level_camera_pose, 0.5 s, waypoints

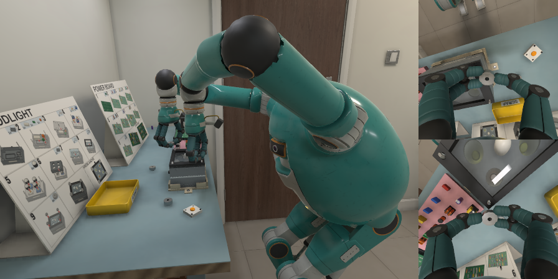R -146 268 840, 0 100 0, -59 0 -81, 16, tips 0 -17 129, 12 16 130, -12 16 130. L -46 267 685, 1 100 0, -25 0 -97, 15, tips 0 17 129, 12 -15 130, -12 -15 131. Base. Camera 365, -1 28 96, 100 3 0
R463567460500600500441500419016t500500500i500500500m500500500 L488567421501600500475500403015t500500500i500500500m500500500 B500500500

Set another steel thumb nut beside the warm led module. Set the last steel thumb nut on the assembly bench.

R449571474499600500400499493000t500506497i500496498m500495498 L475569399500600500421500439000t500496498i500504498m500501499
